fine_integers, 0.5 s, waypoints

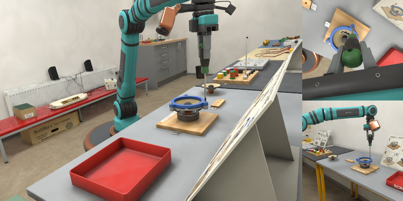R 849 -78 258, 0 0 -100, 91 -42 0, 31. Camera 1368 -647 346, -80 53 -30, 57 82 -8
84914,-7754,25790,-26463,-16913,-70,3132

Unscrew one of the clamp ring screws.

85192,-7695,25390,-11872,-29076,-38,2164
